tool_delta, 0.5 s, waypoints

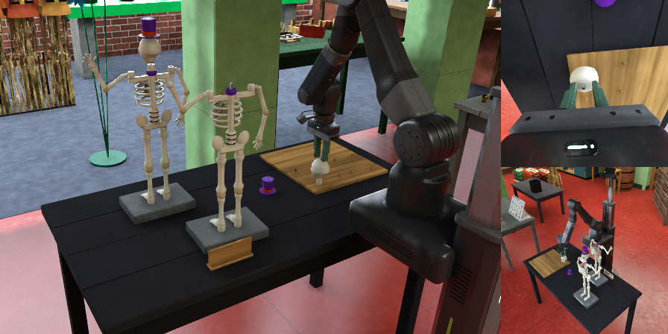R 255 698 1526, 2 100 -1, -54 2 84, 29. Base. Camera 814, 1 44 90, 100 -3 0

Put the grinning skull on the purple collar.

R500500486500501500471 B500500500
